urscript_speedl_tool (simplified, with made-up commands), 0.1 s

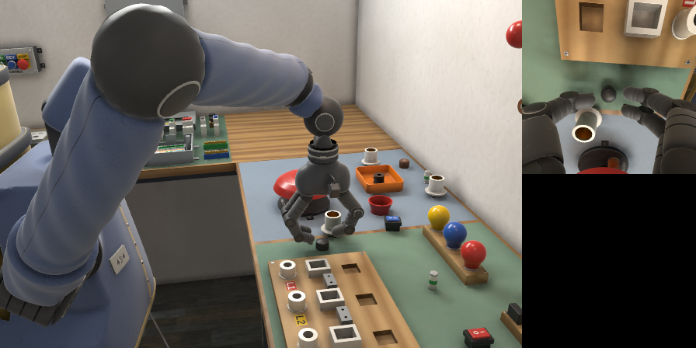R 105 544 900, 0 100 -1, -99 -1 -12, 40, tips 0 -32 159, 15 30 160, -15 31 160. Base. Camera 571, -2 40 92, 100 4 0

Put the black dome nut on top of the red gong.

speedl(in_tool([0.002, 0.000, 0.065, 0.00, 0.00, 0.00]), a=5)
rq_move(188)
set_thumb([0.000, 0.000, 0.000])
set_index([0.000, 0.000, 0.000])
set_middle([0.000, 0.000, 0.000])
set_base([0.000, 0.000, 0.00])
